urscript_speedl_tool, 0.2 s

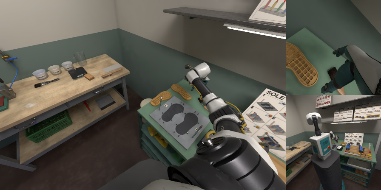R 417 536 626, 0 100 0, 73 0 68, 96, tips 15 -12 123, 24 104 125, 6 103 126, -10 40 66, -21 39 60. Base. Head -30 45. Camera 670, 0 71 70, 100 0 0

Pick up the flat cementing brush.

speedl(in_tool([0.000, 0.000, 0.000, 0.00, 0.00, 0.00]), a=5)
rq_move(0)
set_thumb([0.000, 0.000, 0.000])
set_index([0.000, 0.000, 0.000])
set_middle([0.000, 0.000, 0.000])
set_ring([0.000, 0.000, 0.000])
set_little([0.000, 0.000, 0.000])
set_base([0.000, 0.000, 0.00])
set_head([0.00, 0.00])
